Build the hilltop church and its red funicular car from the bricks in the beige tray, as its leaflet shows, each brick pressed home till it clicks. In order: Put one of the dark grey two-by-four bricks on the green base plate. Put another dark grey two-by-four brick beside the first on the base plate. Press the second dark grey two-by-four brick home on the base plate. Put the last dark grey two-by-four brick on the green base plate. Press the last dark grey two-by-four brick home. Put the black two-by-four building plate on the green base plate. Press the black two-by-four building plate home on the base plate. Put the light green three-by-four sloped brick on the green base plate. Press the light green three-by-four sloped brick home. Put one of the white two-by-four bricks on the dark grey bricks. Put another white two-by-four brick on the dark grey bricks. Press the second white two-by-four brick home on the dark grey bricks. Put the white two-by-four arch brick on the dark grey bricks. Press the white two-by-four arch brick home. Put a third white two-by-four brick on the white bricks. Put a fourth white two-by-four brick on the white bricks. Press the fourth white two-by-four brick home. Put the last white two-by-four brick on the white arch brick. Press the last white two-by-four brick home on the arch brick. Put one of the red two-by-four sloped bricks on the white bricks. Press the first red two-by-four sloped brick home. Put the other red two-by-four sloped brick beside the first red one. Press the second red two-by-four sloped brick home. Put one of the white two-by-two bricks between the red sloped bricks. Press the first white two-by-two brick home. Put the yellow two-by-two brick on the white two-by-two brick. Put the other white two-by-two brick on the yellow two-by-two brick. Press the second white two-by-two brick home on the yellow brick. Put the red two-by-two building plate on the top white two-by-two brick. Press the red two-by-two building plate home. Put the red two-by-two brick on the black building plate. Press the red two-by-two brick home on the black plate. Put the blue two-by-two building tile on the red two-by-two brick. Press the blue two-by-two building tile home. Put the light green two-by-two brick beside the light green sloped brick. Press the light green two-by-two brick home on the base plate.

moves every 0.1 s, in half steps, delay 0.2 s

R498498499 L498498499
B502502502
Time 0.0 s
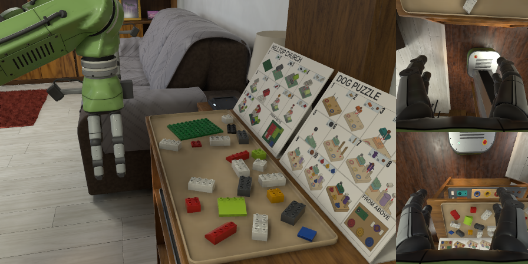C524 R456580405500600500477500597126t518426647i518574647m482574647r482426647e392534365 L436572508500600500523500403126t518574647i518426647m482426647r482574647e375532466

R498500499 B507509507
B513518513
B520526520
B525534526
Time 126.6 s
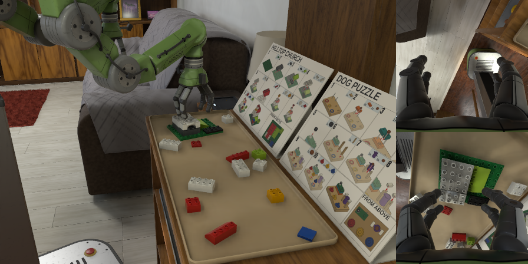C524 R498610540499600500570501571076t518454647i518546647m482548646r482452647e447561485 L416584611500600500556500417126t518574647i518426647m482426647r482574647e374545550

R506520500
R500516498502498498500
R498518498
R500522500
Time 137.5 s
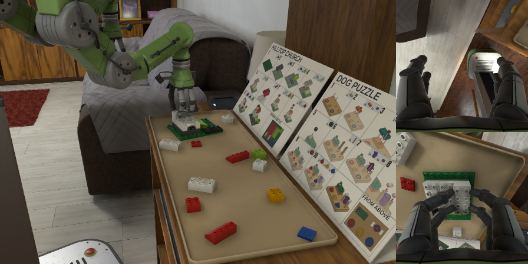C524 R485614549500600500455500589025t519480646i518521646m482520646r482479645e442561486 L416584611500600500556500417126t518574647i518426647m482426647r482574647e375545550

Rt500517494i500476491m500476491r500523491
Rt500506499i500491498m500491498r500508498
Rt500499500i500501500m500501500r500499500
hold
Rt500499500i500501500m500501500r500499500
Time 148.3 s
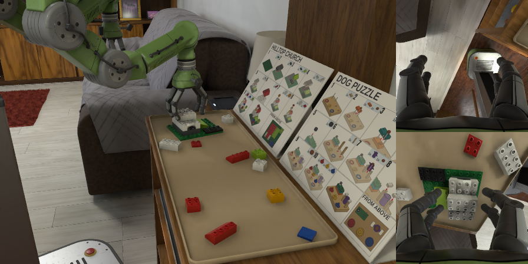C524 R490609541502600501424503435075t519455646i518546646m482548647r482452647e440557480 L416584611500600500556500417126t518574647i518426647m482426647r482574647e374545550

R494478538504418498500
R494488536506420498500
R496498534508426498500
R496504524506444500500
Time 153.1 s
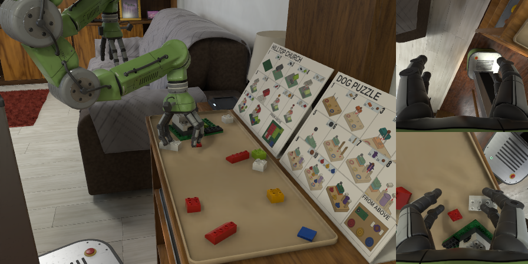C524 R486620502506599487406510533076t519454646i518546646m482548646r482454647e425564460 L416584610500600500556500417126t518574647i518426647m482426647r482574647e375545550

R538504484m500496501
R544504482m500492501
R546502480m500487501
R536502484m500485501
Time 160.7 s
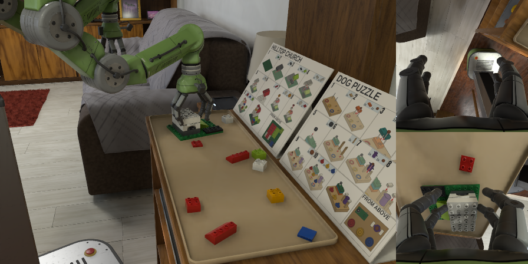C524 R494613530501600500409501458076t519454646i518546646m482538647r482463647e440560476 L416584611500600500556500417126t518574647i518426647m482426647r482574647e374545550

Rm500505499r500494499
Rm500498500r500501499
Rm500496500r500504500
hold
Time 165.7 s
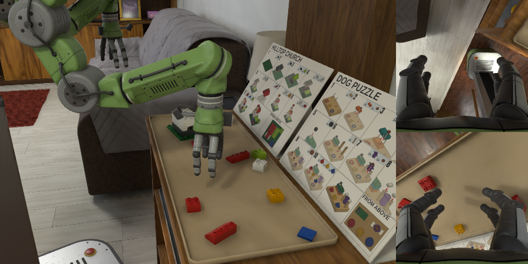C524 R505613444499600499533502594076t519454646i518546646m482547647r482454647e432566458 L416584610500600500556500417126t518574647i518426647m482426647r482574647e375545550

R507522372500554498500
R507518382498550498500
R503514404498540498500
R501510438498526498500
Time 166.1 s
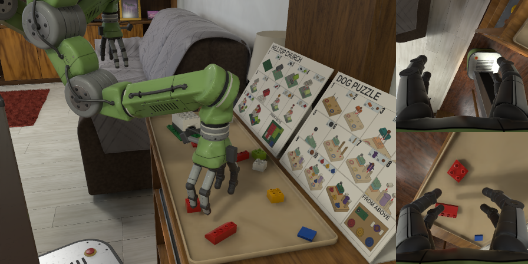C524 R507618417499600501567500574076t519454646i518546646m482547647r482454647e439566451 L416584610500600500556500417126t518574647i518426647m482426647r482574647e375545550

R502506468498514500500
R500502488
R498502498
hold
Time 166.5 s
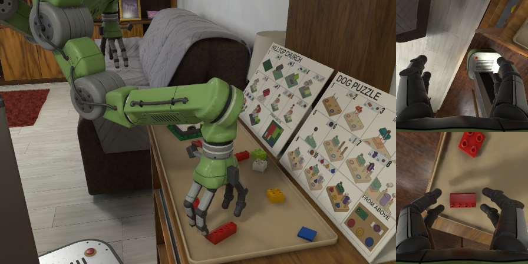C524 R507620408499600500577500564076t519454646i518546646m482547647r482454647e442566448 L416584610500600500556500417126t518574647i518426647m482426647r482574647e375545550

hold
hold
R500508502500500498500
R502516502
R502516502
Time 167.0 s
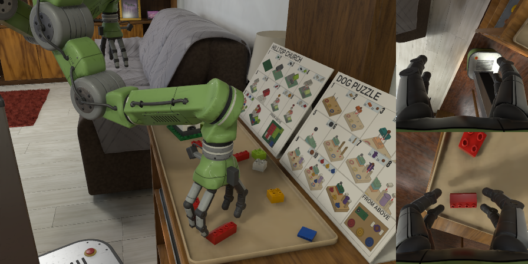C524 R507621408500600500576500564076t519454646i518546646m482547647r482454647e442566448 L416584610500600500556500417126t518574647i518426647m482426647r482574647e375545550

R500514500
R498510500
R498504500
hold
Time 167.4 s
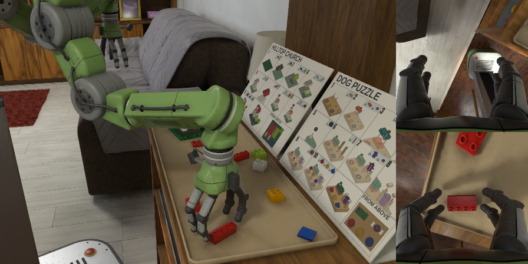C524 R508624408500600500576500564076t519454646i518546646m482547647r482454647e442566448 L416584610500600500556500417126t518574647i518426647m482426647r482574647e375545550

hold
Rm500491500r500509500
Rm500490500r500510500
hold
Rm500496500
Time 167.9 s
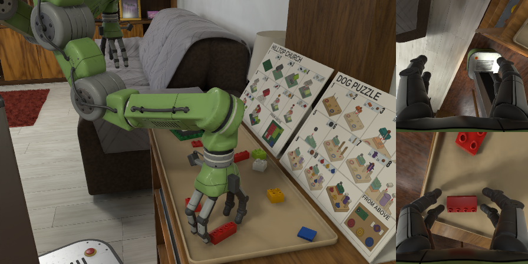C524 R508625408500600500576500564076t519454646i518546646m482542647r482458647e442566448 L416584610500600500556500417126t518574647i518426647m482426647r482574647e375545550

Rm500495500r500505499
Rm500493500r500507499
Rm500491499r500509498
Rm500489499r500510498
Rm500487498r500511498
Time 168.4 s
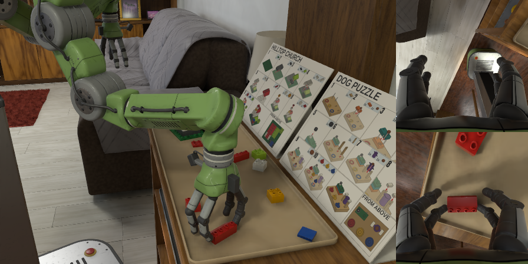C524 R508625408500600500576500564076t519454646i518546646m482538647r482462647e442566448 L416584610500600500556500417126t518574647i518426647m482426647r482574647e375545550

Rm500486498r500512498
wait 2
R498494510500498500500
R500486526500494500500
R505472558500484500500
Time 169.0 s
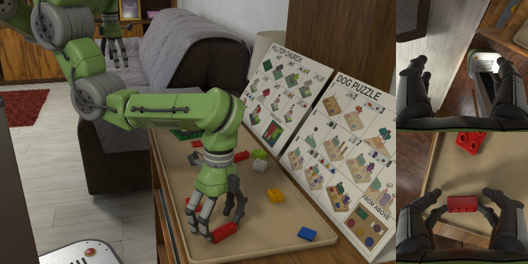C524 R508624409500600500576500565076t519454646i518546646m482538647r482463646e442566449 L416584610500600500556500417126t518574647i518426647m482426647r482574647e375545550

R507458588500476498500
R505448614500470498500
R503440628500466500500
R499444630502464500500
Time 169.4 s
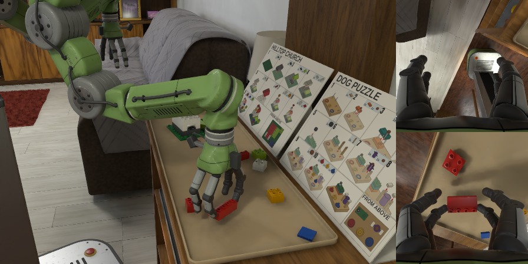C524 R510616427501600499564500577076t519454646i518546646m482538647r482463646e438567454 L416584610500600500556500417126t518574647i518426647m482426647r482574647e375545550

R495454630502464500500
R489468630502466500500
R485480628502464502500
R479490628502464502500
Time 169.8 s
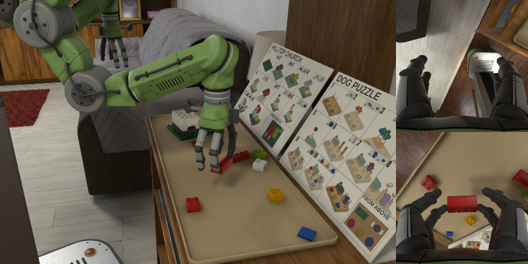C524 R509606456502600499542500591076t519454646i518546646m482538647r482463646e434565459 L416584610500600500556500417126t518574647i518426647m482426647r482574647e374545550

R477496628504464500500
R471500624504464500500
R465500624504464500500
R461498624502464500500
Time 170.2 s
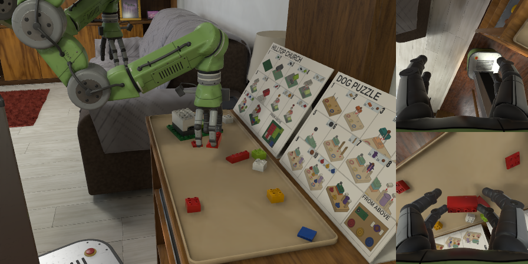C524 R504605484501600499515501599076t519454646i518546646m482538647r482463646e433565462 L416584610500600500556500417126t518574647i518426647m482426647r482574647e375545550

R457498622502464500500
R451500621504464500500
R447500619504466500500
R441500619502466500500
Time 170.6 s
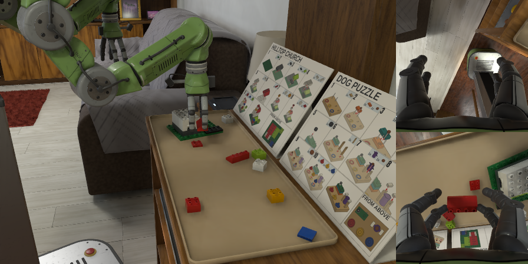C524 R495605511502600500488500599076t519454646i518546646m482538647r482463646e435565468 L416584610500600500556500417126t518574647i518426647m482426647r482574647e374545550

R439498615502466502500
R445500597504470502500
R457500572504476500500
R472504542502486500500
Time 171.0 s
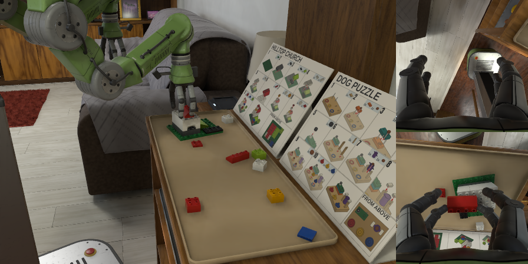C524 R483605536502600500464500593076t519454646i518546646m482538647r482463646e437564477 L416584611500600500556500417126t518574647i518426647m482426647r482574647e374545550

R486506518502494502500
R496504504
R500502498
R500500498502500500500
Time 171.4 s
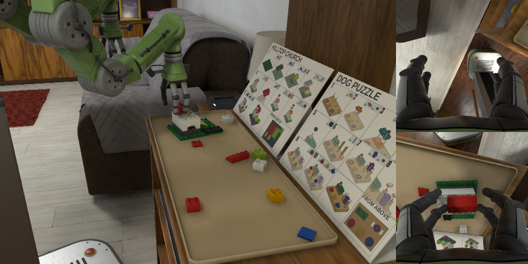C524 R479606542501600501458500591076t519454646i518546646m482538647r482463646e437564479 L416584611500600500556500417126t518574647i518426647m482426647r482574647e374545550

hold
hold
R500502498502500502500
R502504500
R502504500
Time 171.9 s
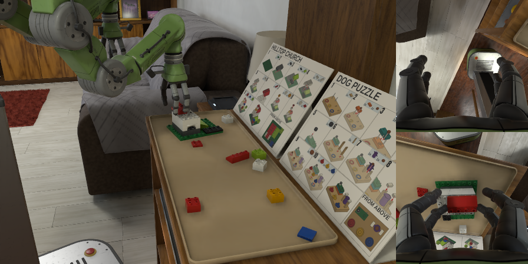C524 R480607542501600502458499591076t519454646i518546646m482538647r482463646e437564479 L416584611500600500556500417126t518574647i518426647m482426647r482574647e374545550

R500504498
R498504498500498500500
R498504498
hold
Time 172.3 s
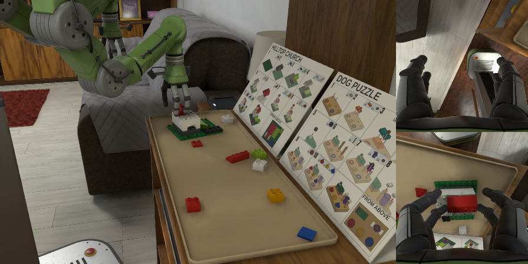C524 R480608542500600502458498591076t519454646i518546646m482538647r482463646e437564479 L416584611500600500556500417126t518574647i518426647m482426647r482574647e374545550

hold
Rm500511500r500489500
Rm500515500r500485500
Rm500515500r500485500
Rm500508499r500492499
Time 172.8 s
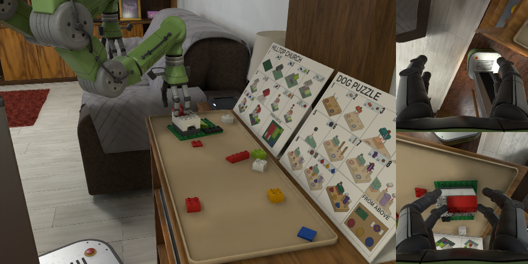C524 R480608542500600502457498590076t519454646i518546646m482541647r482459646e437564479 L416584611500600500556500417126t518574647i518426647m482426647r482574647e374545550

Rm500499500r500501500
Rm500496500r500504500
Rr500504501
hold
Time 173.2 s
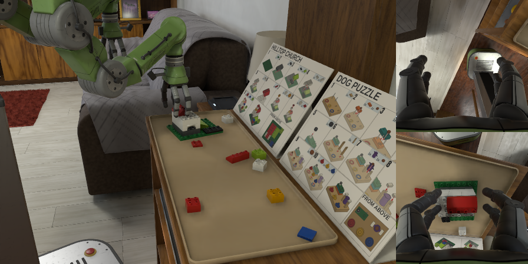C524 R480608542500600502457498590075t519455646i518546646m482551647r482449646e437564479 L416584611500600500556500417126t518574647i518426647m482426647r482574647e374545550

hold
R500486498
R500472496
R502470486
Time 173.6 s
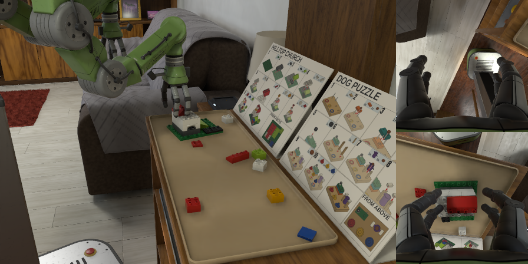C524 R480607542500600502457498590075t519455646i518546646m482548647r482452647e437564479 L416584611500600500556500417126t518574647i518426647m482426647r482574647e374545550

R506474472498500500500
R514484454496500500500
R517496442
R512506456498502500500
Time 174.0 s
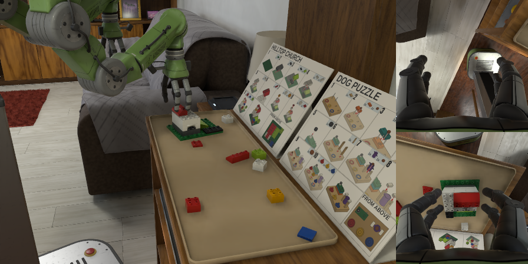C524 R481602536500600501457499590075t519455646i518546646m482548647r482452647e437563477 L416584611500600500556500417126t518574647i518426647m482426647r482574647e374545550

R506512480
R502514494498500500500
R500516498
R498524496
